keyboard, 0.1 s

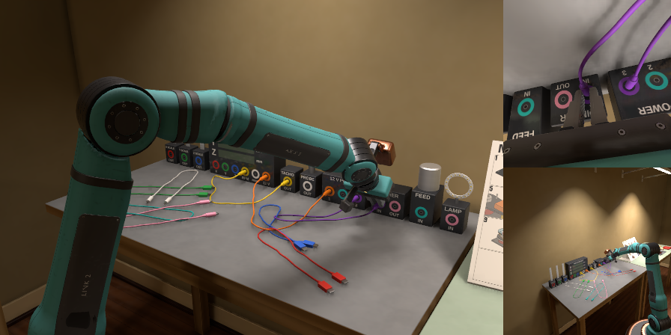R 319 515 1139, 42 72 55, -80 0 60, 10. Camera 561, -1 34 94, 100 3 0

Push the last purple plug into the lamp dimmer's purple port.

> x10
